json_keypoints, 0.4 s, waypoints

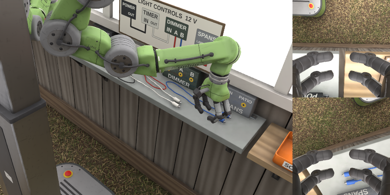R 354 -458 86, 0 0 -100, 30 95 0, 25, tips 18 -21 130, 18 21 130, -18 21 130, -18 -21 130. L 355 407 88, 0 1 -100, 0 100 1, 25, tips 18 21 131, 18 -21 131, -18 -21 131, -18 21 131. Base. Camera -418 -765 760, 63 48 -61, 64 -76 7
{"right": {"points": [353.9, -458.1, 206.4, 346.8, -479.6, 86.4, 360.3, -436.4, 86.4], "thumb": [18.4, -20.5, 130.2], "index": [18.4, 20.7, 130.4], "middle": [-18.4, 20.7, 130.4], "ring": [-18.4, -20.7, 130.4]}, "left": {"points": [354.9, 406.3, 208.5, 354.7, 429.8, 88.7, 354.7, 384.3, 88.3], "thumb": [18.4, 20.7, 130.7], "index": [18.4, -20.8, 130.8], "middle": [-18.4, -20.8, 130.8], "ring": [-18.4, 20.9, 130.8]}, "base": [0.0, 0.0, 0.000]}

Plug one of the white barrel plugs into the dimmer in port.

{"right": {"points": [350.9, -455.9, 209.2, 344.3, -477.0, 89.1, 357.7, -434.1, 89.3], "thumb": [18.4, -20.0, 129.4], "index": [18.4, 21.0, 130.6], "middle": [-18.4, 21.0, 130.6], "ring": [-18.4, -20.9, 130.6]}, "left": {"points": [351.9, 409.1, 208.4, 352.4, 432.5, 88.5, 351.8, 386.7, 88.3], "thumb": [18.4, 20.7, 131.0], "index": [18.4, -21.1, 131.0], "middle": [-18.4, -21.1, 131.0], "ring": [-18.4, 21.1, 131.0]}, "base": [-1.2, 0.8, -0.001]}
